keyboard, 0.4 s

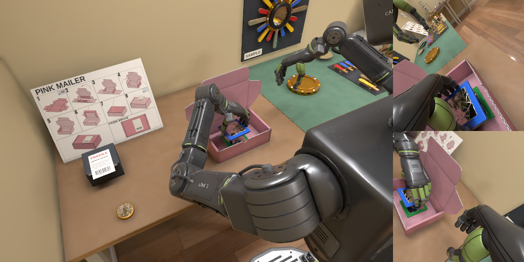R 295 587 827, -8 99 -13, -83 0 55, 42, tips 15 18 125, 21 75 125, 4 75 125, -12 76 122, -28 78 110. L 91 705 726, -3 100 4, -88 0 -47, 85, tips 15 3 124, 21 -97 125, 4 -97 125, -12 -95 122, -27 -93 108. Base. Camera 786, -5 70 71, 100 8 0

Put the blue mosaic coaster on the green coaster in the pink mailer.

R> x1 L> d6 f45 w6 x15
